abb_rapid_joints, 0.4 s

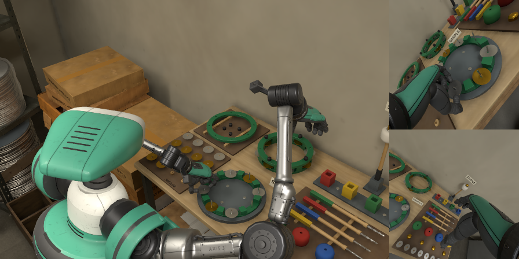R joints 132 59 -75 89 -94 99 -151, 536 -307 417, 0 0 -100, 100 0 0, 96, tips 15 -12 123, 21 106 124, 4 106 125, -13 107 122, -28 104 102. L joints 88 42 -89 124 42 -72 67, 470 25 34, 1 1 -100, -94 35 -1, 23, tips 16 -20 107, 17 -73 108, 6 -44 68, -10 -41 61, -22 -40 55. Torso joints 172. Base. Camera -223 -769 1107, 52 61 -60, 73 -68 -6
T_ROB_R: MoveAbsJ [131.9,58.7,-74.7,89.0,-94.1,98.5,-150.5], vmax, fine, tool0;
T_ROB_R: g_MoveTo 96.0;
T_ROB_R: Set_thumb [15.0,-12.0,123.1];
T_ROB_R: Set_index [21.1,105.6,124.2];
T_ROB_R: Set_middle [4.0,106.3,125.3];
T_ROB_R: Set_ring [-12.5,106.7,121.6];
T_ROB_R: Set_little [-28.1,104.4,102.2];
T_ROB_L: MoveAbsJ [87.8,42.2,-89.1,124.0,41.8,-72.3,66.8], vmax, fine, tool0;
T_ROB_L: g_MoveTo 22.9;
T_ROB_L: Set_thumb [16.5,-20.2,106.6];
T_ROB_L: Set_index [16.5,-72.7,107.5];
T_ROB_L: Set_middle [6.3,-43.5,68.4];
T_ROB_L: Set_ring [-9.7,-40.9,60.9];
T_ROB_L: Set_little [-21.7,-40.3,55.1];
Set_torso [172.4];
Set_base [0.0,0.0,0.0];

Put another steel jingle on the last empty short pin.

T_ROB_L: MoveAbsJ [86.3,42.0,-89.9,123.4,39.7,-71.3,67.2], vmax, fine, tool0;
T_ROB_L: g_MoveTo 19.6;
T_ROB_L: Set_thumb [16.3,-21.8,106.0];
T_ROB_L: Set_index [16.6,-69.0,106.5];
T_ROB_L: Set_middle [6.3,-43.5,68.8];
T_ROB_L: Set_ring [-9.8,-41.0,60.6];
T_ROB_L: Set_little [-21.5,-40.3,55.1];
